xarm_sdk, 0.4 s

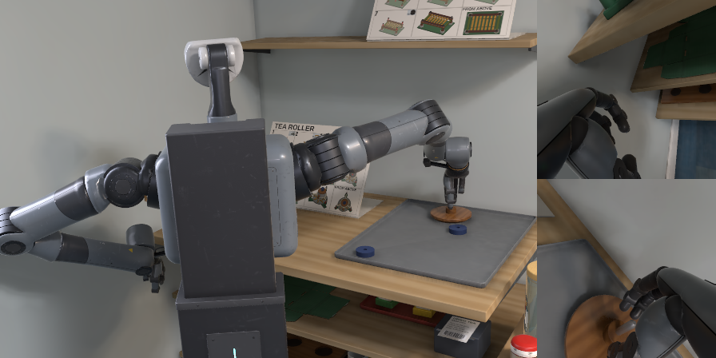R 600 -648 858, -1 1 -100, 96 -28 -1, 42, tips 17 18 124, 26 76 124, 6 76 125, -13 40 67. L 401 258 723, 0 0 -100, -100 -9 0, 16, tips 18 -24 107, 26 -69 109, 6 -44 75, -13 -40 67. Base. Camera -1278 -102 1530, 96 1 -29, -1 -100 -7
right.set_servo_cartesian([599.6, -647.8, 858.3, -179.5, -0.6, 73.9])
right.set_gripper_position(369)
right.move_thumb(17.0, 18.0, 123.7)
right.move_index(26.2, 76.1, 124.4)
right.move_middle(5.6, 76.1, 124.8)
right.move_ring(-13.1, 40.2, 66.7)
left.set_servo_cartesian([400.6, 258.3, 722.5, 180.0, -0.2, -84.8])
left.set_gripper_position(141)
left.move_thumb(17.5, -24.0, 107.4)
left.move_index(26.0, -68.8, 109.0)
left.move_middle(5.6, -43.9, 74.9)
left.move_ring(-13.1, -40.4, 66.6)
base.move(0.0, 0.0, 0.0)

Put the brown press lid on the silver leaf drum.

right.set_servo_cartesian([599.2, -647.7, 843.6, -179.5, -0.6, 73.9])
right.set_gripper_position(370)
right.move_thumb(17.1, 17.7, 123.7)
right.move_index(26.5, 76.2, 124.3)
right.move_middle(5.6, 76.2, 124.8)
right.move_ring(-13.3, 40.3, 65.9)
left.set_servo_cartesian([400.7, 258.1, 722.5, 180.0, -0.1, -84.8])
left.set_gripper_position(142)
left.move_thumb(17.6, -23.8, 107.4)
left.move_index(26.3, -68.1, 109.0)
left.move_middle(5.6, -44.0, 74.2)
left.move_ring(-13.1, -40.4, 66.7)
